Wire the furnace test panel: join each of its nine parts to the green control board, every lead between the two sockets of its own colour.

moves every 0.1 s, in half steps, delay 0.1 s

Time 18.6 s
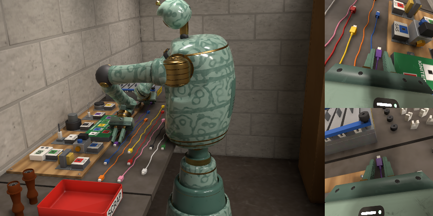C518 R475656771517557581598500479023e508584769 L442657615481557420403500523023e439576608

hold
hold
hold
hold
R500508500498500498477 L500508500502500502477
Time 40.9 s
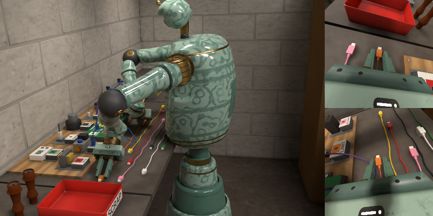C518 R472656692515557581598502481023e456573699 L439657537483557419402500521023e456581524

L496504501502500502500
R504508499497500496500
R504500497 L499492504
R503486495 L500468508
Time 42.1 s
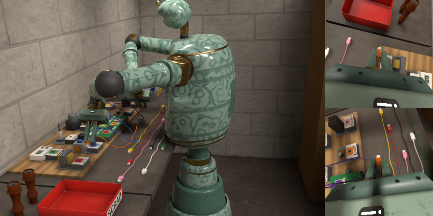C518 R469634689510582556598501482015e464554727 L426626559488582444402500520015e455563524

R451466528453500509500 L519494623549502490500
R449472533455502511500 L527498633549502490500
R458480537455502509500 L533502636547500489500
R469488539455500509500 L534504638547500489500e471530538
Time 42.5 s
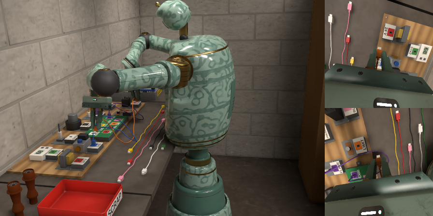C518 R458626696504597523598500481015e481560754 L431625586494597476402499521015e449565530

R479494537455500511500 L528504639547500491500
R489498535455500511500 L522504638547500491500
R489500535457500511500 L510504641547500491500
R477500537457500511500 L498502641547500491500
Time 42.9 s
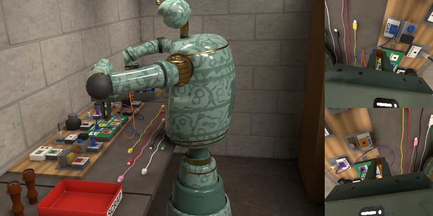C518 R454625703499600492598500481015e498568766 L436625613501600506402500520015e444570538

R469500537455500511500 L495504638549500490500
R470502535453500511500 L495504627549500490500
R475502529459502510500 L495502607543498491500
R484506522469502508500 L495502576534498495500
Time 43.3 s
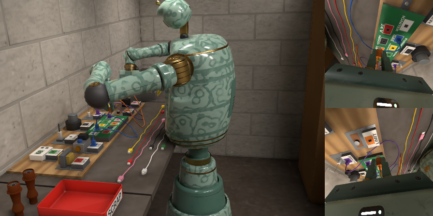C518 R448626711491589455598500480015e517574773 L435625646510590543402501521015e440585551

R489522515481500506500 L498516560524500497500
R488546513491498504500 L497536558512500498500
R492558510496500501500 L499556547
R497554507 L501572524
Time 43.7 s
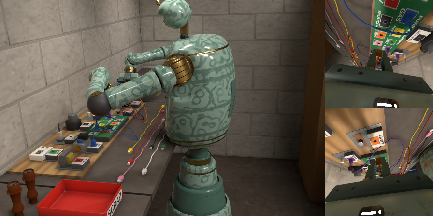C518 R445633715489582444598500481015e518578773 L433630659512582556402500520015e440593559

R502540502 L501568506
R502524498 L504546497
R500512498 L502524498
L502510500500500500500
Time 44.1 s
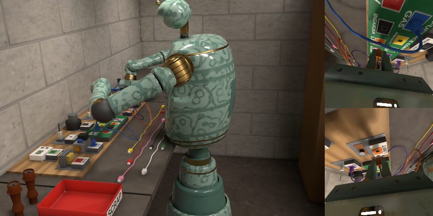C518 R444640715488582444598500480015e517580772 L434642661511582556402500520015e442600560

hold
R502498500
hold
hold
R502510500 L502508500
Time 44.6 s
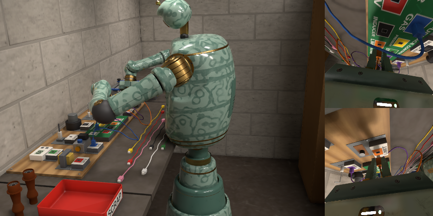C518 R444641715488582444598500480015e518580772 L434642661512582556402500520015e442600560

R502518500 L502516500
R502516500 L502514500
R500508498500498500500 L500508502
R499506494 L501506506
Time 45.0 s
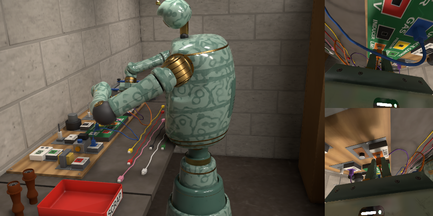C518 R444644715488582444598500480015e517582772 L434645661512582556402500520015e443601560

R500506490 L504508509
R501506496 L503506504
R502506500 L500506498502500500500
R502512498 L500512500
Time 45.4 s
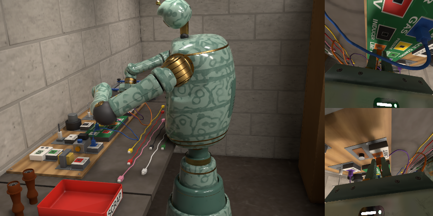C518 R444645714488582444598501481015e517582772 L434646662511582556402500520015e443602561

R502520498 L500518500
R502528498 L500526500
R502534498502500498500 L500532500
R502530498 L500526500
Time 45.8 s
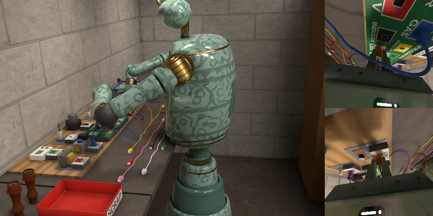C518 R444647714488581443598501480015e516583771 L434648662511581558402500520015e444604560

R502524498 L500524500
R502512498 L500512500
R502498498 L500498500
R502496498 L500496500496500501500
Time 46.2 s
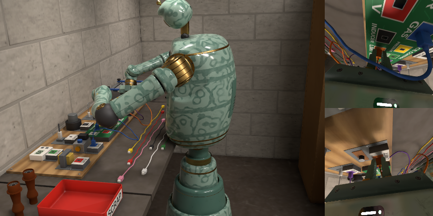C518 R444647714488581443598501480015e516583771 L434648662512581558402500520015e444604560

hold
hold
hold
hold
R502498498498500498510 L500498500502500500510
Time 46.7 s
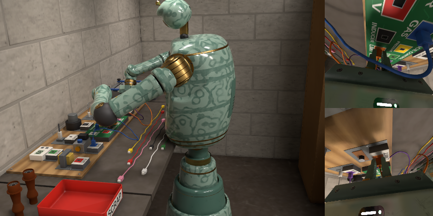C518 R444647714488582444598500480015e516583771 L434648662512582556402500520015e443603561

R502500498498500498508 L500500500502500500508
R502502498
R500498502500500500500 L502498498
R502478510 L500478490
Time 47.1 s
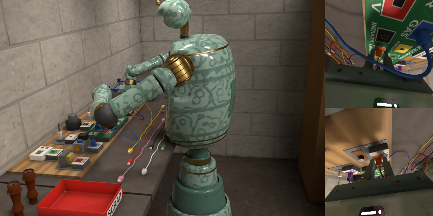C518 R444647714489582443598500480023e516583771 L434648662512582557402500520023e443603561

R506456517 L498452480498500500500
R511434526508500498500 L500428467492500502500
R519422533518500496500 L504416458484500503500
R527430531529498492500 L511428451469500506500
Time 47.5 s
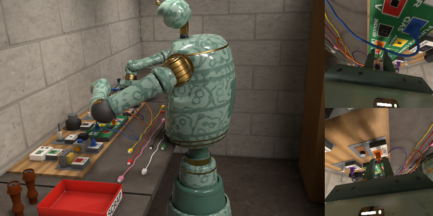C518 R446636719489584447598500480023e520577773 L434636657511584553402500520023e440592556

R536450527540498488500 L518450447457500509500
R544470528549500488500 L526468446451500510500
R550482527551500488500 L533482440449500510500
R551492529551500488500 L541492432447500511500
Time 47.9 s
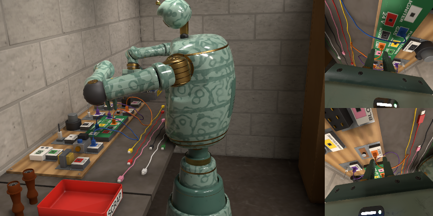C518 R454626726495597476598500480023e521572774 L438626645504597525402499520023e435574560

R543498530551500488500 L545498428447500511500
R525500534551500488500e460482492 L547500427447500511500
R508500539551500488500 L547502427449500508500
R504500540551500488500 L546500425449500508500
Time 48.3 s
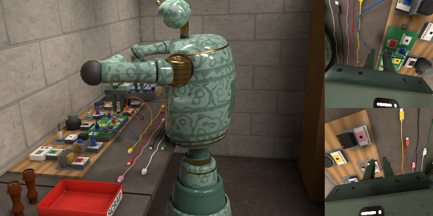C518 R461625733503599514598500480023e514568772 L448625630496599486402499521023e434558569

R507500537551500488500 L546500425449500510500
R513504534553500487500 L541504431447500511500
R516510529553500487500 L532508438447500511500e511468584
R521522524551500488500 L532520447449500510500
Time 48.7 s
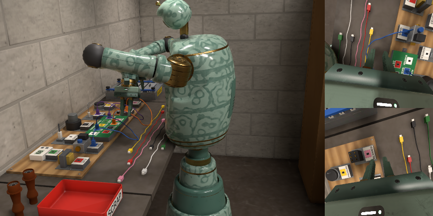C518 R463626741511586550598500479023e501564768 L457626614489586451402499521023e436547584

R532532516549500488500 L534534456451500510500
R544538505543500489500 L525540471457498509500
R551540500533500493500 L513542483467500507500
R565548491520500496500 L508552490480500504500e505556546
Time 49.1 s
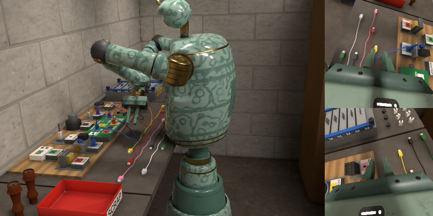C518 R470633744516563576598500479023e487563758 L462633606483563424402500521023e439552605

R577554487510500498500 L505558495490500502500
R576550485e490546492 L502558498
R567544487e499548496 L500552500
R547532491 L502534500
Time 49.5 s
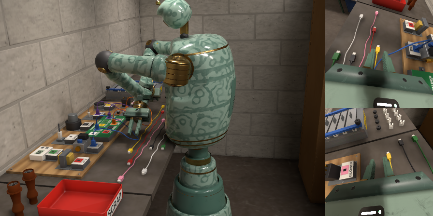C518 R486645741517557580598500480023e483572756 L463646605483557420402500521023e439565609

R527518494 L502518500
R513508495 L500508500
hold
L500500500
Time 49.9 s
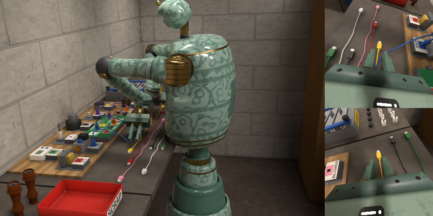C518 R491649740517558580598500479023e483575756 L463649605482557420402500521023e439567609

R500498500
hold
hold
R503506514 L499506484
R506514529502498500500 L496512468
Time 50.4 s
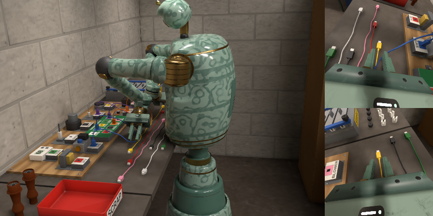C518 R491649741517558580598500479023e485575757 L463650604482558420402500521023e439568608

R507520537 L492518461
R507522537 L492522461
R506522529 L494522469
R506522521 L495520476
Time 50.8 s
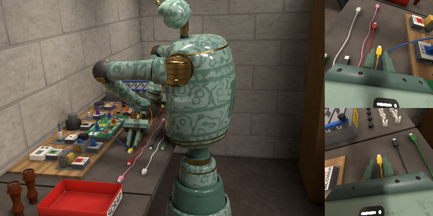C518 R492654749517557580598500480023e493579762 L461655596483558420402500521023e437571602

R504516509 L500516488e497522486
R500510502 L499512496
R500506498
Re504508501
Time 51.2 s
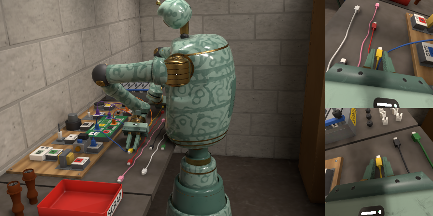C518 R493656751517557581598500480023e494580763 L461656595482557420402499522023e436573601

hold
hold
L500508498502498498500
hold
